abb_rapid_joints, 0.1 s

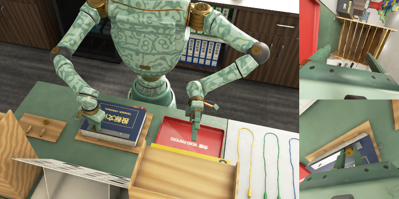R joints 74 24 -73 78 104 -112 -75, 546 -139 81, 0 0 -100, -31 -95 0, 25. L joints 96 59 -129 124 4 -88 55, 545 303 170, 97 11 -21, 21 1 98, 110. Torso joints 324. Base. Camera 1249 269 1147, -65 -14 -75, -22 98 0
T_ROB_R: MoveAbsJ [73.5,24.3,-72.7,78.3,104.2,-112.3,-74.8], vmax, fine, tool0;
T_ROB_R: g_MoveTo 24.6;
T_ROB_L: MoveAbsJ [96.0,59.1,-129.4,123.6,4.5,-88.3,55.4], vmax, fine, tool0;
T_ROB_L: g_MoveTo 110.0;
Set_torso [324.2];
Set_base [0.0,0.0,0.0];

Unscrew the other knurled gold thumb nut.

T_ROB_R: MoveAbsJ [71.8,24.1,-70.0,78.5,103.8,-114.4,-103.4], vmax, fine, tool0;
T_ROB_R: g_MoveTo 0.0;
T_ROB_L: MoveAbsJ [96.0,59.1,-129.4,123.7,4.5,-88.5,55.4], vmax, fine, tool0;
Set_base [0.0,0.1,0.0];
